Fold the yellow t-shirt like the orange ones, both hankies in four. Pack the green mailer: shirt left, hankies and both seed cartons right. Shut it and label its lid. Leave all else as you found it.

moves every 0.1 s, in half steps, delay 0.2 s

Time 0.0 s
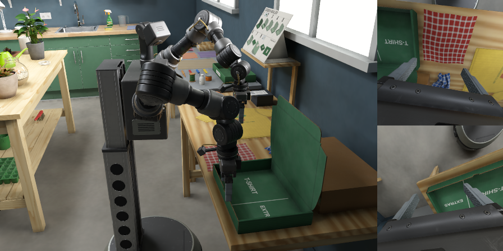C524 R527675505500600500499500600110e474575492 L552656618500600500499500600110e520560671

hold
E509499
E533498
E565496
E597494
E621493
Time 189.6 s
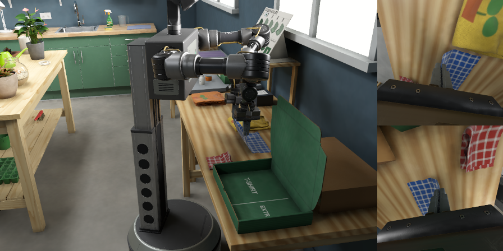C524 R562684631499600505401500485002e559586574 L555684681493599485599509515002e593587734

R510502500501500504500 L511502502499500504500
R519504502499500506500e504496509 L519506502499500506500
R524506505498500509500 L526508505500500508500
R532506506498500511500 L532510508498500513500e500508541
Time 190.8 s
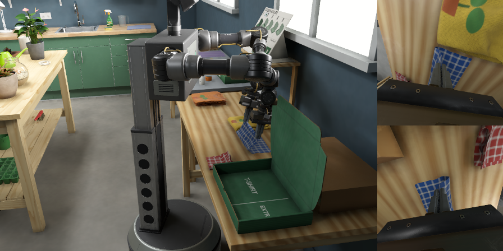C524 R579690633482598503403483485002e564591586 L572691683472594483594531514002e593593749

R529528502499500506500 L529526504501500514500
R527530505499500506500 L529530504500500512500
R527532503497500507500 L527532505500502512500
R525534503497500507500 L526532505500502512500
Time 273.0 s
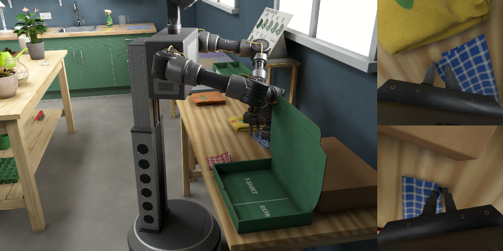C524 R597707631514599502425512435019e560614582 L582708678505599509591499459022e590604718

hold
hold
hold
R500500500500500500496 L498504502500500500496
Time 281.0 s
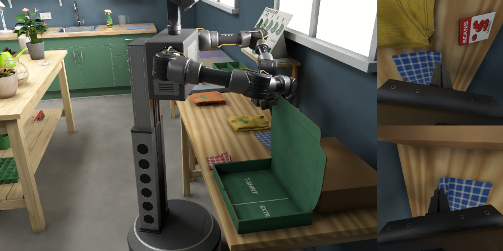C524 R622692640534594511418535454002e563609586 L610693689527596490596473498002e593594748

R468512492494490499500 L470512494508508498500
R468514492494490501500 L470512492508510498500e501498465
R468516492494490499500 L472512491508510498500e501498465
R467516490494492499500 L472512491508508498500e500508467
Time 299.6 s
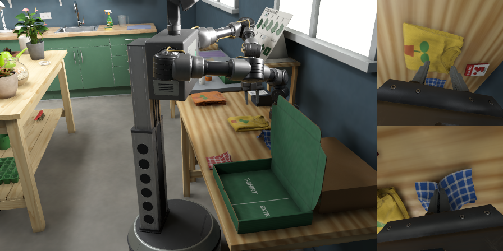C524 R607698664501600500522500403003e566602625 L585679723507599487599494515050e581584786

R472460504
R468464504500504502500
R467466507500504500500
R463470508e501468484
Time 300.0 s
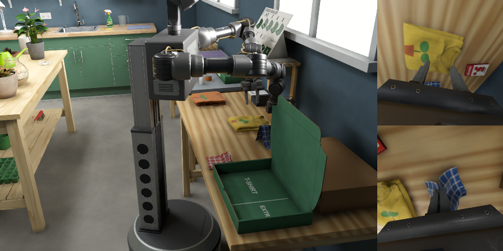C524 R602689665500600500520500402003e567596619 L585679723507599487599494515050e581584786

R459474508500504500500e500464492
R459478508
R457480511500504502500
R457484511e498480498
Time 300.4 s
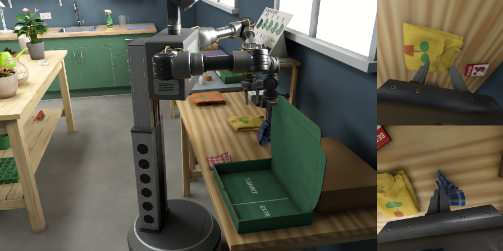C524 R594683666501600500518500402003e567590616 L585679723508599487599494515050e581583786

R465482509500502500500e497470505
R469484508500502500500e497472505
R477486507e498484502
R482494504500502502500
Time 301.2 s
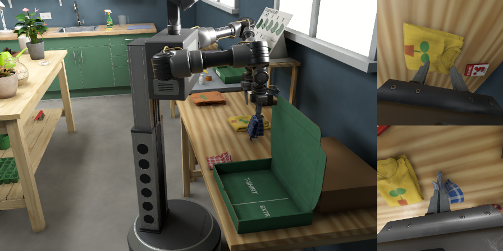C524 R583678669500600500515500401003e567584616 L585679723507599487599494515050e581584786

hold
hold
hold
hold
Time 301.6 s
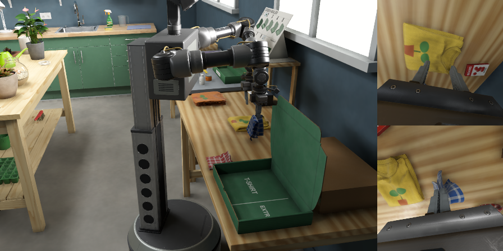C524 R583678669500600500515500401003e567584616 L585679723508599487599494515050e581584786

hold
hold
hold
hold
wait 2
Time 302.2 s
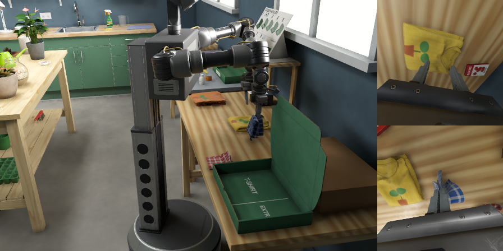C524 R583678669500600500515500401003e567584616 L585679723507599487599494515050e581584786

R499500494
R498500490
R496498482
R495498476
R494498471
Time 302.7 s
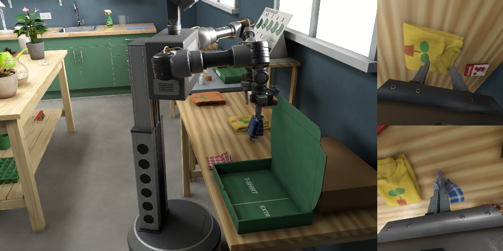C524 R583678667500600500515500401003e567584614 L585679723507599487599494515050e581584786

R493498467
R492498463
R494498462
R495498464
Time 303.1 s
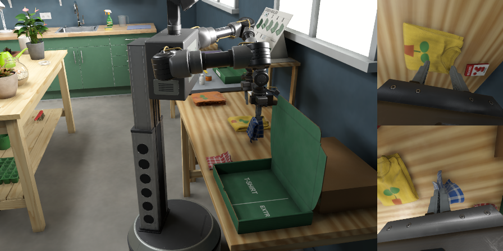C524 R582678661500600500515500401003e567584607 L585679723507599487599494515050e581584786

R493496465
R492496463
R492498463
R494500462
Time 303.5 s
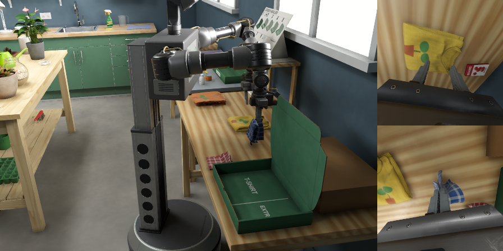C524 R581677654500600500515500401003e566583602 L585679723507599487599494515050e581584786

R494500462
R495500464
R497502464
R497504464
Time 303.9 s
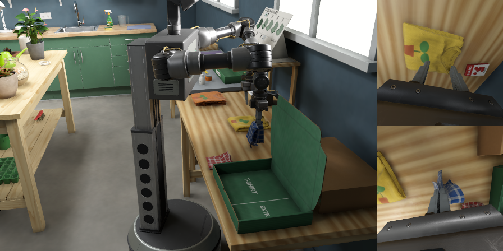C524 R579677646500600500515500401003e565583592 L585679723507599487599494515050e581584786

R497504464
R497504464
R497508466
R496516480
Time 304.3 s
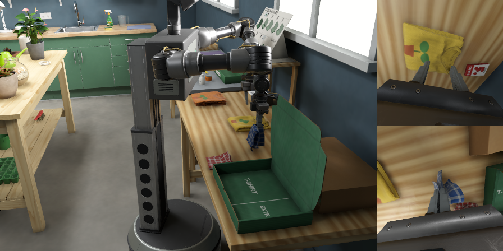C524 R579678638500600500515500401003e563583585 L585679723507599487599494515050e581584786

R495524497
R496526513
R497526523
R496522529498500498500
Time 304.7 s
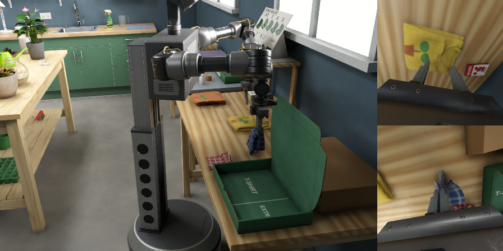C524 R578682637499600500515500401003e563586584 L585679723508599487599494515050e581584786

R494520530496500499500
R494516530494500499500
R496514531494500499500e510504551
R497514533493500497500
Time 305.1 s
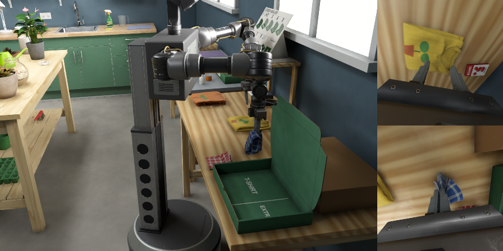C524 R577687643500600497515497401003e565590592 L585679723508599487599494515050e581584786

R496514531493500497500
R494516530494500499500
R494516530494500499500
R494518530494500499500
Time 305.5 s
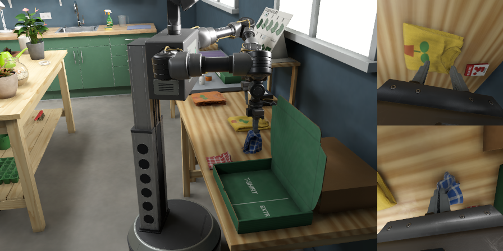C524 R576689648501600493515493401003e567590600 L585679723507599487599494515050e581584786

R496518529496500499500
R496520529496500499500
R495520527494500499500
R495520527493500497500
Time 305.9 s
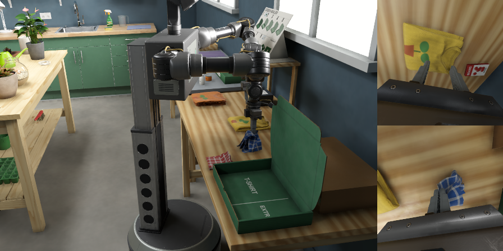C524 R575694655501599489515489402003e568594611 L585679723508599487599494515050e581584786

R495520527493500497500
R495522527494500499500
R495522527494500499500
R495524526491500498500
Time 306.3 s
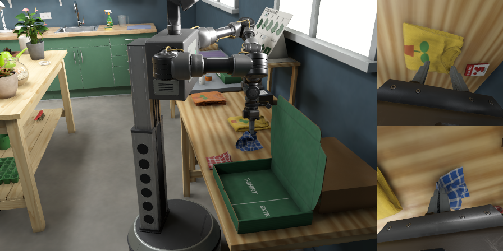C524 R574698661502599484514484402003e567598621 L585679723508599487599494515050e581584786

R495524524491500498500
R497524523491500498500
R497522523492500500500
R497518525
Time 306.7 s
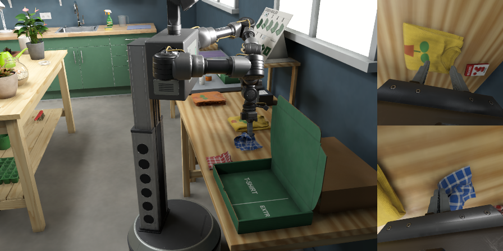C524 R574703666503598478514478403003e565603631 L585679723508599487599494515050e581584786

R497510523498500498500
R497506517
R496504511
R497502507
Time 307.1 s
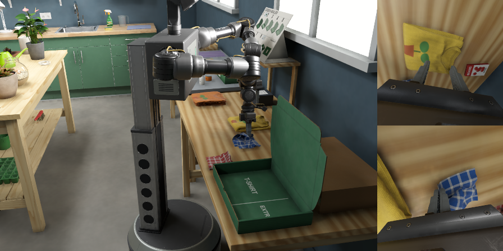C524 R573706671504597476514476404003e564605637 L585679723507599487599494515050e581584786

hold
hold
hold
hold
R500498498504500499500
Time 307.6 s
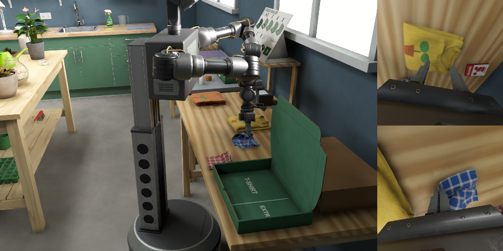C524 R573706672504597476514475404003e563605639 L585679723507599487599494515050e581584786

R501492496505500497500
R504484489507498493500
R505476485509498492500
R507468482512500489500
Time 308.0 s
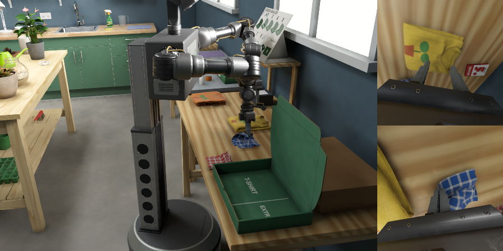C524 R573704671506597479514478403003e564604635 L585679723507599487599494515050e581584786

R508464480516500487500
R508462480516498487500
R510462478516498487500
R512462477513500483500
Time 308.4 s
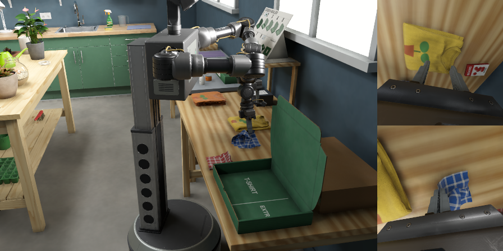C524 R575697667515598488513486402003e567598623 L585679723507599487599494515050e581584786

R514462477509498482500
R514462477509498482500
R516464476509498484500
R518464476509498482500
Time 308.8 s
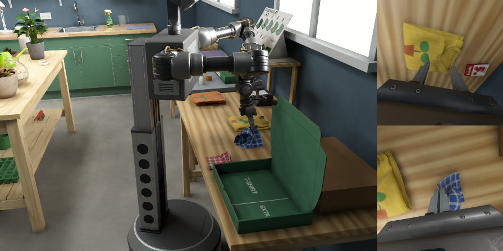C524 R577689662527596497513493401003e568592613 L585679723507599487599494515050e581584786

R518464476509498482500
R517464474509498482500
R517464474509498482500
R519466472507498482500
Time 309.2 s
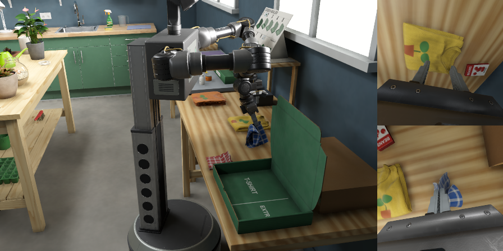C524 R580683658538593502514497401003e567588607 L585679723507599487599494515050e581584786

R520468469507498482500
R522472467504500481500
R522474467504500481500
R521478471503500483500
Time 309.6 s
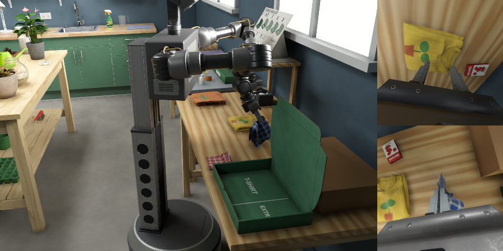C524 R585675651551586508515500401003e566584596 L585679723507599487599494515050e581584786

R518482476501500485500
R513488481502500489500
R509490486501500494500
R505496493501500496500
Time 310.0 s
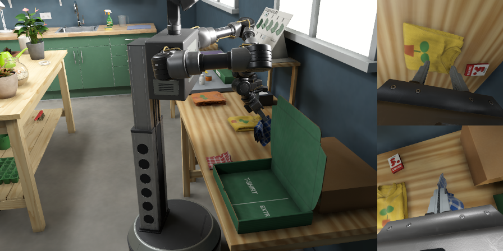C524 R589671646559580509515500401003e564582590 L585679723507599487599494515050e581584786

R502498498
hold
hold
hold
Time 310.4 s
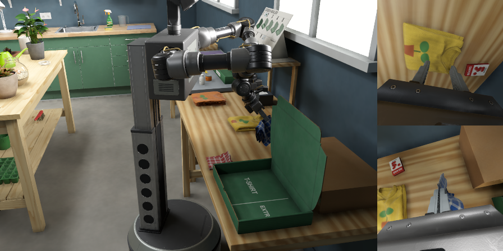C524 R589671645561579509515500401003e564583589 L585679723507599487599494515050e581584786

hold
hold
hold
hold
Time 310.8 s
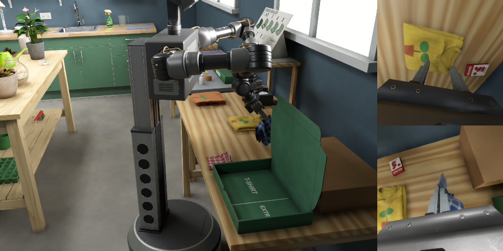C524 R589671645561579509515500401003e564583589 L585679723507599487599494515050e581584786

hold
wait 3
R499502496
R498504490
R494504483
